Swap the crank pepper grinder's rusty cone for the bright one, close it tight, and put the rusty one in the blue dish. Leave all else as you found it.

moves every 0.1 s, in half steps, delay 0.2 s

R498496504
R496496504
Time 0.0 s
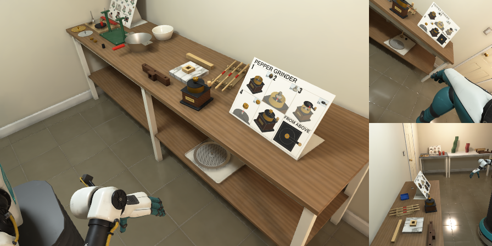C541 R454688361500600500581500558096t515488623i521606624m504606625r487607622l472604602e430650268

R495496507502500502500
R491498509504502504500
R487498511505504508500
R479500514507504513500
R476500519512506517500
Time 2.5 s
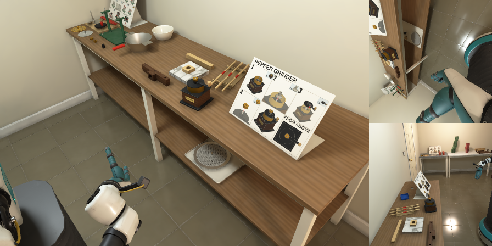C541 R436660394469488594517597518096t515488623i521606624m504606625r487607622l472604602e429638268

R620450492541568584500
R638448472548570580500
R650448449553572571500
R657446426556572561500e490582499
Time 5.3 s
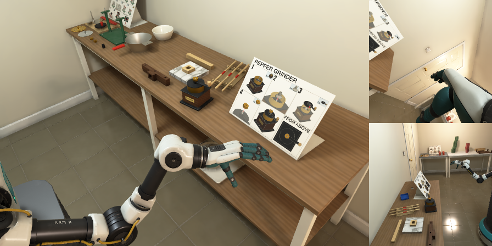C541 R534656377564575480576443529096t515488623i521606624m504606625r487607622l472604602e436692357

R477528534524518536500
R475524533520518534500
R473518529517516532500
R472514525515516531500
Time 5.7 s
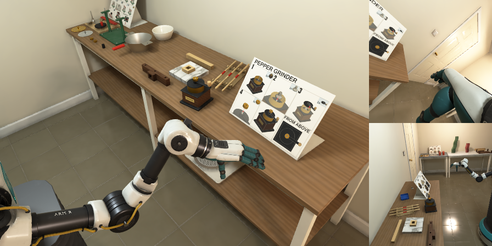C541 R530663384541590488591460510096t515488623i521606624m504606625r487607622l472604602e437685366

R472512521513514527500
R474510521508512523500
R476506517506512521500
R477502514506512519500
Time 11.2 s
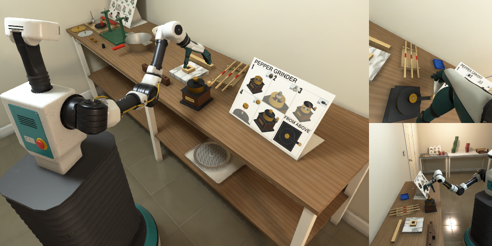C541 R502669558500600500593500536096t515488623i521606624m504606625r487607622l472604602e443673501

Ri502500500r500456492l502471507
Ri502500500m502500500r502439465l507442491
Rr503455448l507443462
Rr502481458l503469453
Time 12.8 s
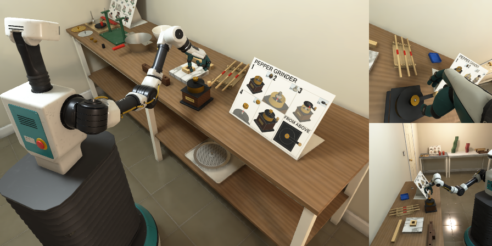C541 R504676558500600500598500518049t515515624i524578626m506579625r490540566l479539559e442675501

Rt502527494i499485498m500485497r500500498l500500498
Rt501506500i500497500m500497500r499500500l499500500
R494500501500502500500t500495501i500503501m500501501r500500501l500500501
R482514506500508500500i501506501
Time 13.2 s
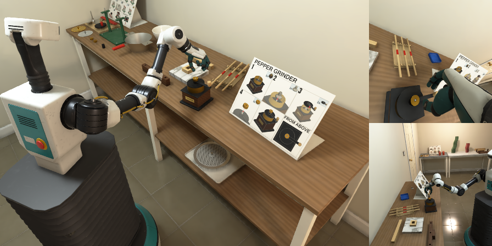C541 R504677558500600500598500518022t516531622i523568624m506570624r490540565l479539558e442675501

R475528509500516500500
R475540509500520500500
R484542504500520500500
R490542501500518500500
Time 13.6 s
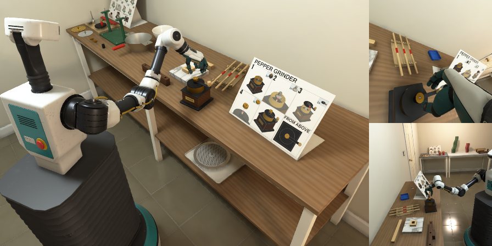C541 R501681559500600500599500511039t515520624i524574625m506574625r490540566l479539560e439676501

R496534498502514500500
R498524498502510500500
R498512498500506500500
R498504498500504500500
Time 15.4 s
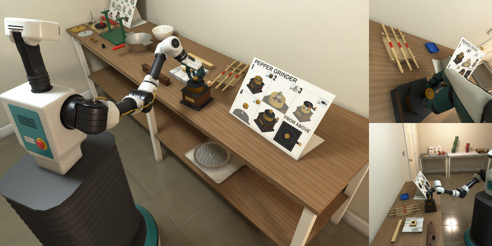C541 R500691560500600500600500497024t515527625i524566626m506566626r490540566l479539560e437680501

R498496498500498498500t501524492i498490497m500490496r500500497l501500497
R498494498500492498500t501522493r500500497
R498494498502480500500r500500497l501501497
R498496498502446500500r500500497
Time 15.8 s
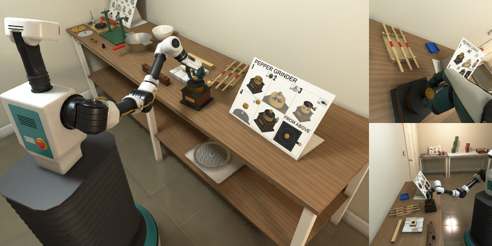C541 R500691560500600499600500498021t516529624i524564625m506565625r490540564l479539558e437680501

R498496498500408500500i499490497r500500497l500500498
R498496498500388500500r500500497l500500498
R500496498500382500500
R498496500500382500500r500501498l500501498
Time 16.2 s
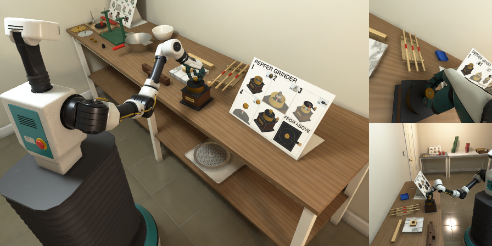C541 R499691560500600500597500524020t516529624i524564625m506565625r490540560l479540555e438686496

R498494500502390500500
R498494500502430502500
R498494500502470502500r499501499l500501499
hold
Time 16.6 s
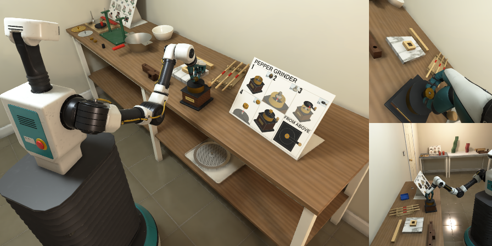C541 R500691560501600499541500591020t516529624i524564625m507565625r491541557l479541552e450689488

hold
Rt500517495i499493498m499493497r500501500
Rt500506498i499498499m500497499
R498494500500500500500t500499500i500501500m500501500r500499500
Rt500497500i500503500m500503500r500499500
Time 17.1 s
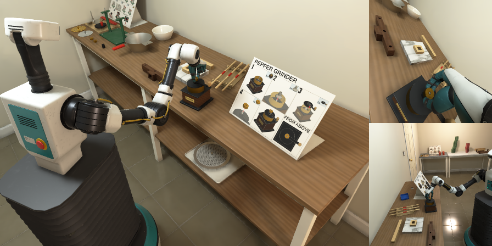C541 R500691560500600500529500596021t516528624i524564625m506565625r490542557l478542551e453688486

Rt500496500i500505500m500505500
Rt500496500i500505500m500505500r500499504l500498504
R498498498t499497500l500499503
Rr500500507l501498504
Rt499500500l501499504
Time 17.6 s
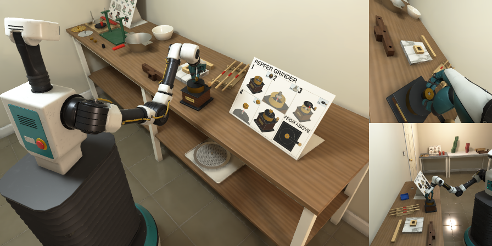C541 R500691560500600500528500596031t516523624i524569625m506570625r490541558l478541552e453688487

Rl500499504
R492496499r500500502
R471496507l500500502
R455496515r500500501
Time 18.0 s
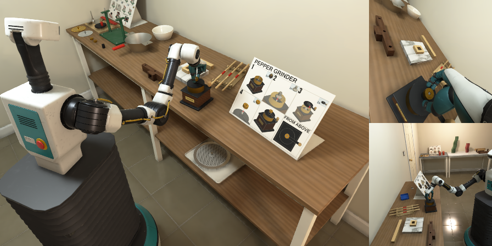C541 R500691560500600500529500596033t515522624i524571625m506571625r490540564l479539558e453688486

R484496522
R530496517
R561496492
R559496466
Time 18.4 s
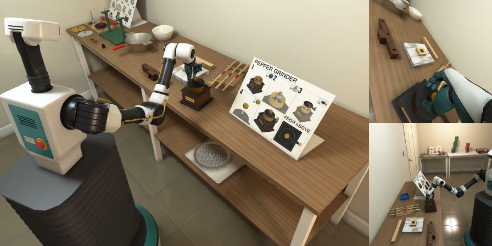C541 R495691563500600500528500596033t515522624i524571625m506571625r490540566l478539560e449688489

R530496455t493506499
R482496462
R440496488t500501500
R427494515
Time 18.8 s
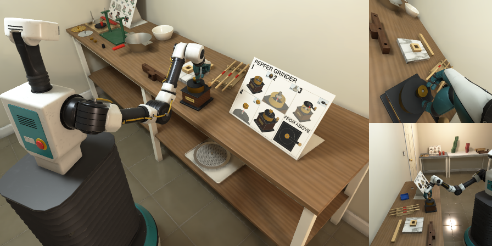C541 R505691558500600500529500596034t515522624i524571625m506571625r490540566l478539560e457686485

R445496536
R484496542i499496500m501494499
R535496525i499500500m500497500
R564498500
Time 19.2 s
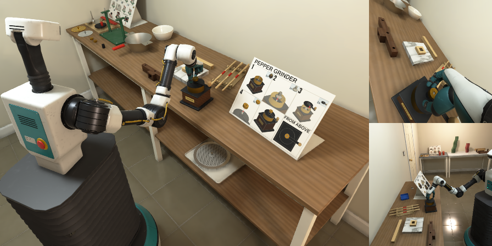C541 R496691559500600500529500596036t515523624i524572625m506576626r490540566l478539560e450690487

R557498470i500501500
R534496454t493505499
R484498463t496505499
R444494482t499501500
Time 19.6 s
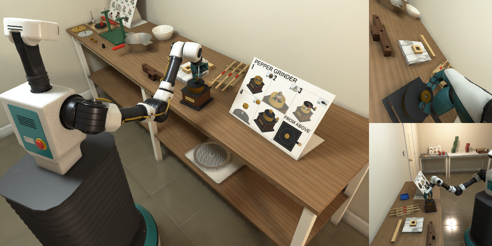C541 R502691562500600499529501596040t520516625i523571625m506571625r490540566l478539560e455685487

R429494515t501500500
R439496536i501493499
R482498540
R529496527i500499500
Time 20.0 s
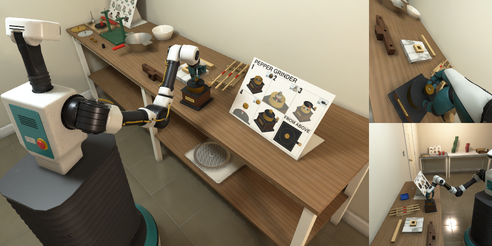C541 R498691558500600501529499596038t514522624i524575626m505576627r490540566l478539560e452690485

R562496498
R563496471
R534496456t494505500
R490498461t496505500
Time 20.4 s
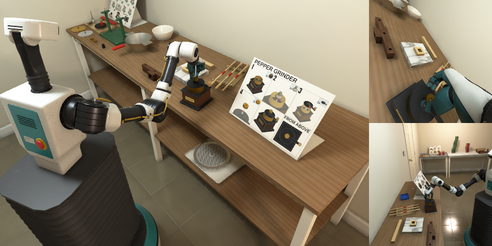C541 R500691563499600499528501596037t521518625i524571625m506571625r490540566l478539560e453685489

R446496483t499501500
R427494511
R439496534
R474496543i500495500
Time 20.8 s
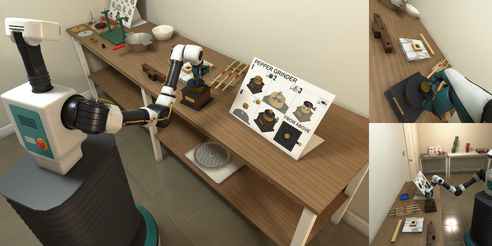C541 R502691556500600500529499596036t514523625i523577626m506571625r490540566l478539560e455689484

R527494527i500499500
R561498504
R562498474
R542498456
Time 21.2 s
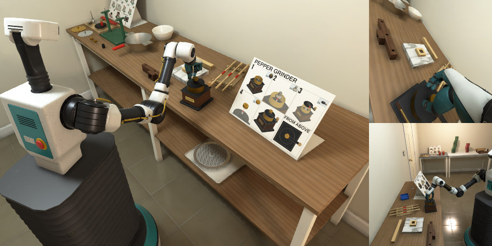C541 R496690564500600500529500596033t515522624i524571626m506571625r490540566l478539560e450687489

R494496460t496506499
R450494479t499502500
R429494509t500501500
R435496533t501500500
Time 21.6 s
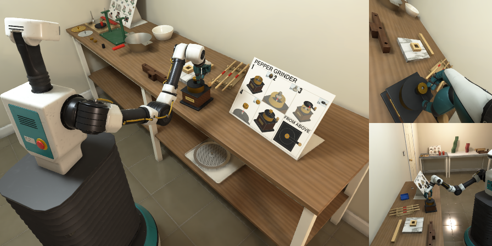C541 R505691557500600500529500596034t515522624i524571625m506571625r490540566l478539560e457687484

R472498541i500494499m501496499
R519496532i500499500
R557496504
R566496477
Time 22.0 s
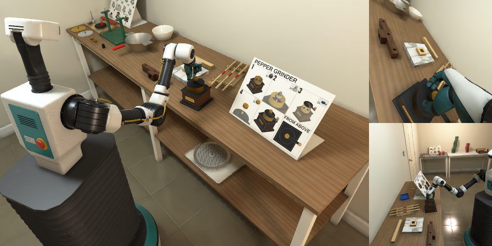C541 R494691562500600500529500596033t515523624i524571625m506572626r490540566l478539560e449689488

R542496458t494503500
R502496458t494506499
R452496479t499502500
R428494505
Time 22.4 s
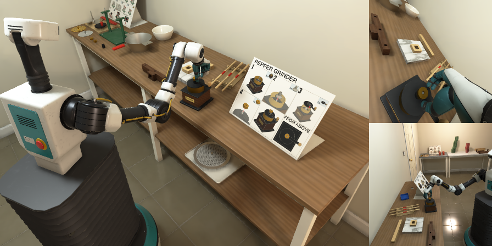C541 R504690560500600500529500596036t517520625i524571625m507571625r490540566l478539560e457685486

R435496533
R466498542i500494499
R517496530i500499500m500496499
R555496511
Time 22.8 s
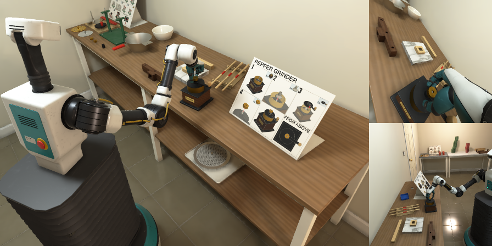C541 R496691559500600500529500596035t515523625i524572626m506575626r490540566l478539560e451690487

R564496479t500499500
R548498461t495503499
R504498476t494507499
R462496500t499502500
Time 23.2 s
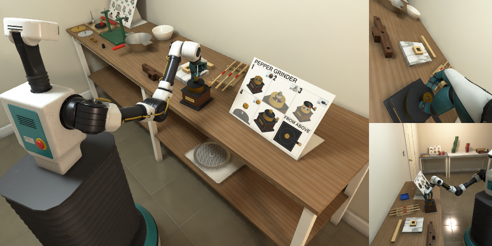C541 R501690563499600499528501596039t521517625i524571626m506571625r490540566l478539560e454684488

R455494511
hold
R496496498
hold
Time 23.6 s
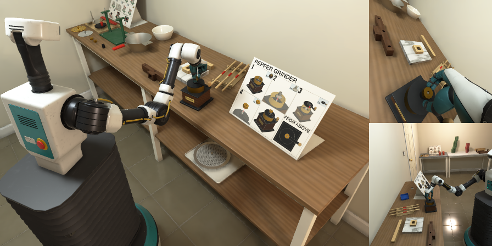C541 R500691560500600500529500596033t514522625i524571626m506571625r490540566l478539560e453687487

hold
R471496507
R453494515
R480496522
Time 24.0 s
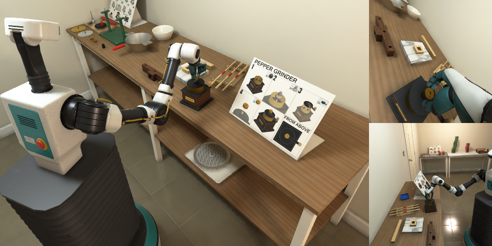C541 R500691560500600500529500596033t514522625i524571626m506571625r490540566l478539560e453688487

R530496517
R562496494
R561496468
R532496455
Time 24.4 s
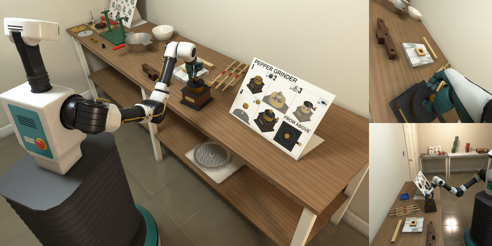C541 R497690564500600500529500596034t515522625i524571626m506571625r490540566l478539560e451686489

R486498459t496505499
R442496486t500502499
R427494513
R441496536t501499500i501493499
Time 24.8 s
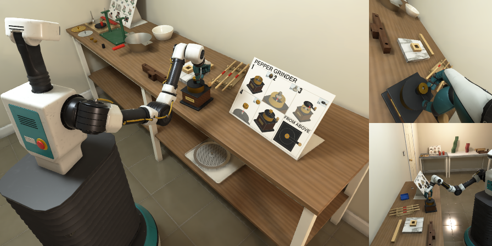C541 R504691557500600500529500596034t514522625i524571626m506571625r490540566l478539560e457688484

R478496542i500495499
R529496527i500499499
R560498502i500501500
R561498472
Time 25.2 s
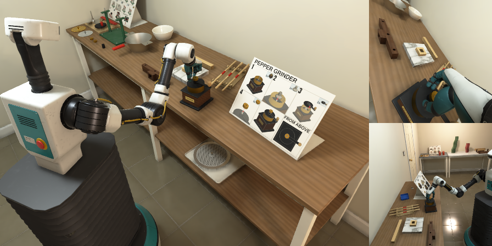C541 R494690561500600500529500596034t515523624i524571625m506572625r490540566l478539560e449688489

R542496456t494504499
R494498460t495506499
R450494479t499502500
R429494509
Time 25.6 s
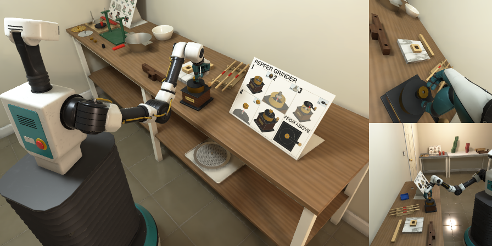C541 R504690560500600500529500596036t517520625i524572625m506571625r490540566l478539560e457685486

R435496533i500493499
R472496541i500493499
R517496532i500498500
R555496507
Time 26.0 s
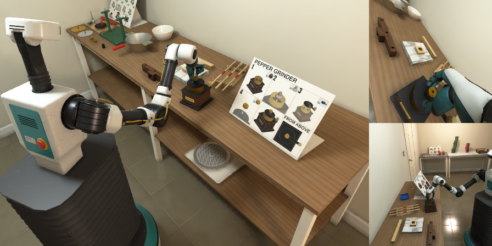C541 R497690558500600500529500596037t514523624i524574626m506576626r490540566l478539560e451690487

R566498479i500501500
R544496459i500501500
R504498457t495506499
R455496474t499502500
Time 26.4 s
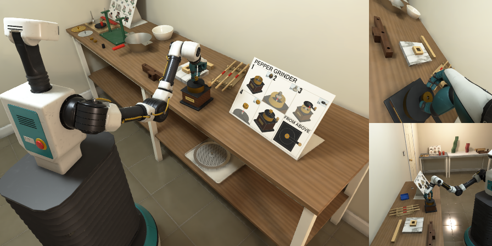C541 R502690562500600499529501596038t519517625i524570625m506571625r490540566l478539560e455684488

R430494501
R433496531t501500500
R460496542i500493499
R509494533i500498500m501494499
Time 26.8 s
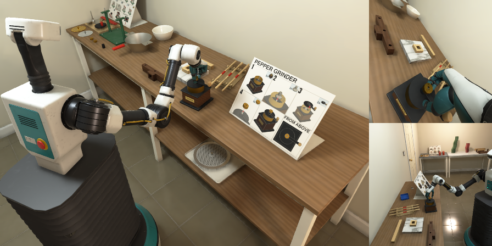C541 R499690557501600500529499596038t514523624i524577626m506574626r490540566l478539560e453690485

R552496515m500499500
R565498483
R552498461t496502500
R514498456t492507499
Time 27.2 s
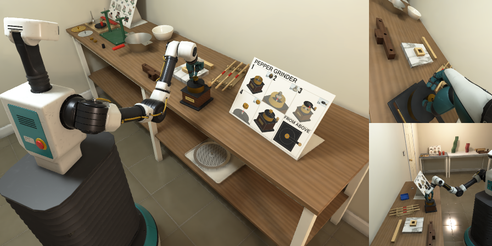C541 R497690563500600500529500596033t515523624i524571625m507570625r490540566l478539560e452685489

R467496469t498503500
R433494497t500501500
R426496526t501500500
R456496539i500492499
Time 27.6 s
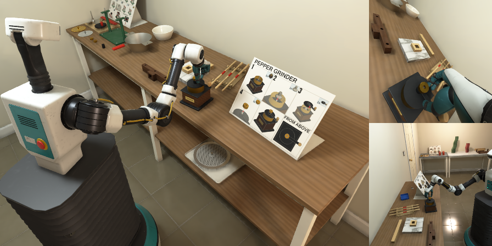C541 R503690556500600500529500596034t514523624i524574626m506571625r490540566l478539560e456688484

R498496538
R546496517i499500500
R565498491i500501500
R553496465
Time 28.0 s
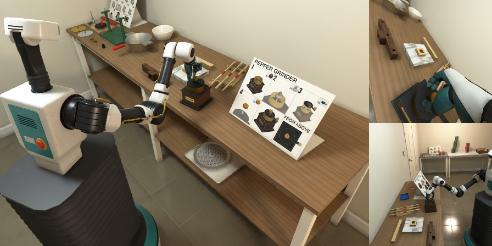C541 R495690563500600500529500596032t515523624i524570625m506571625r490540566l478539560e450687489

R523498453t493506499
R475498466
R437494490
R430494521
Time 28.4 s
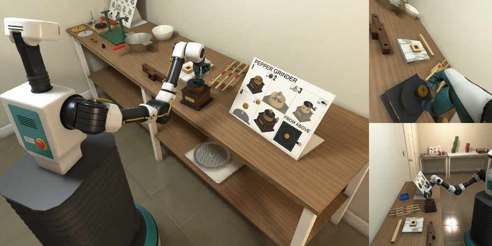C541 R505690559500600500529500596035t516521625i524571625m506571625r490540566l478539560e457686485

R445496536i500492499
R492496521
R534496499t501500500i500499500
R539498488i500501500
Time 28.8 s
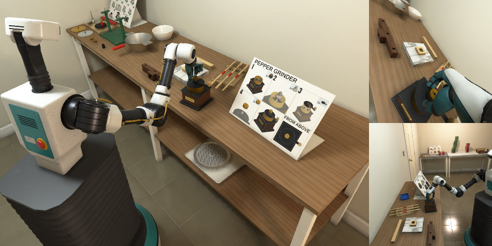C541 R494690560500600500529500596034t514523624i524572625m506572626r490540566l478539560e450689488

hold
hold
R494494501
hold
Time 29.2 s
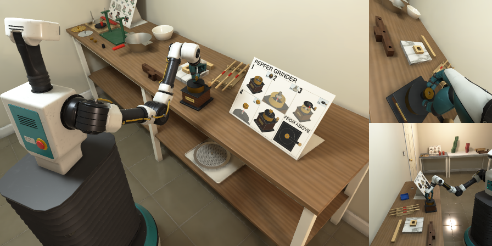C541 R500690560500600500529500596033t515523624i524571625m506571625r490540566l478539560e453687487

hold
R473496507
R453498515
R476498521
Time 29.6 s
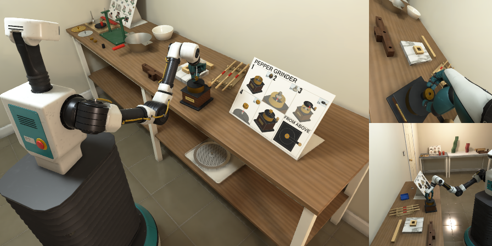C541 R500690560500600500529500596033t515523624i524571625m506571625r490540566l478539560e453687487

R524496518
R558494498
R562496474
R540496458t495505500
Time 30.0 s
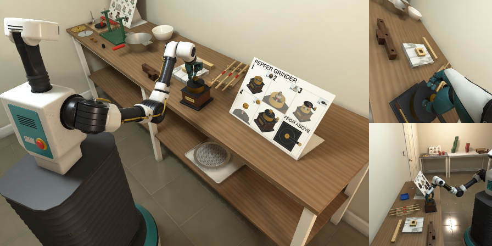C541 R497690564500600500529500596033t515523624i524571625m506571625r490540566l478539560e451686490

R502498460t497506500
R457496476t499501500
R433496497
R434496523i500497500
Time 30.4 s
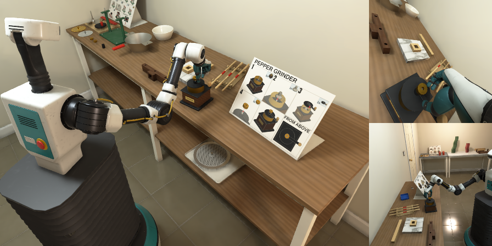C541 R505690557500600500529500596033t515522625i524571625m506571625r490540566l478539560e457686485

R455498535t501500500i500493500
R500496518i500498500m500494498
R536496496
R539496488
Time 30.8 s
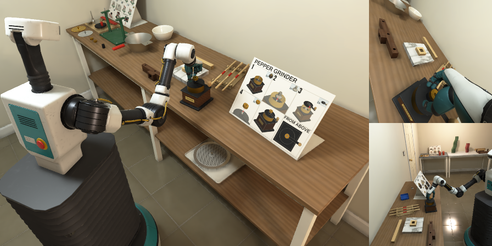C541 R495690560500600500529500596035t514522624i524572625m506574626r490540566l478539560e450689488

Rm500501501
hold
hold
R496496498
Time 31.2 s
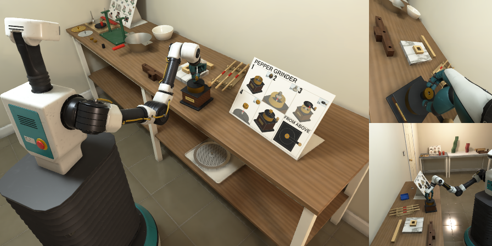C541 R500690560500600500529500596033t515523625i524571625m506571625r490540566l478539560e454687487

R484498502
R459498510
R464498518
R502496522
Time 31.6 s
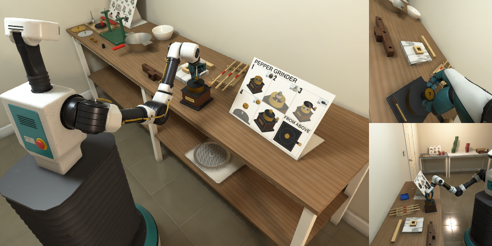C541 R499690560500600500529500596033t515523625i524571625m506572626r490540566l478539560e453687487

R545496510
R565496485
R551496465
R522498458t495508499
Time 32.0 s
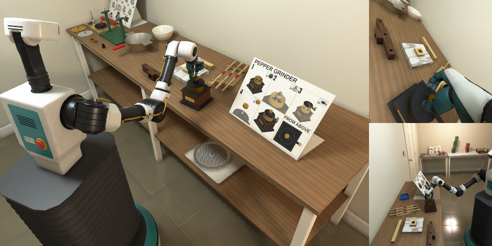C541 R498690564500600500528500596036t518520625i524571625m506572626r490540566l478539560e452685490

R478498466t499503500
R444494484t500501500
R431494511t501499500
R443496532
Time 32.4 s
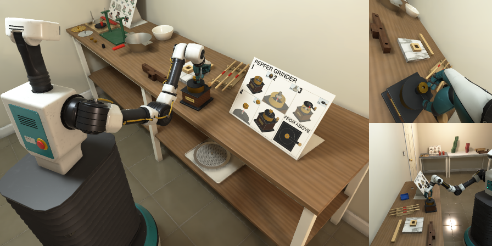C541 R504690557500600500529500596033t514523624i524571625m506572626r490540566l478539560e457687484

R475498529i499495499m501493498
R523496506i500499500
R541496490m500499500
R527496489
